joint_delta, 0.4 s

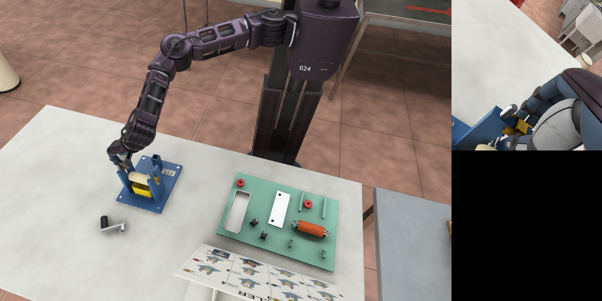R joints 86 67 -110 61 61 -75 111, 447 -595 144, 5 -3 -100, -24 -97 2, 15, tips 13 23 105, 18 51 105, 3 52 106, -9 35 92, -23 47 92. Torso joints 761. Base. Camera 892 -237 860, -60 -4 -80, -10 100 3

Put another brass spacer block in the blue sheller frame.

R491496502499503507509485t500503499i500498499m500499499r498511510l500500500 T498 B500500500
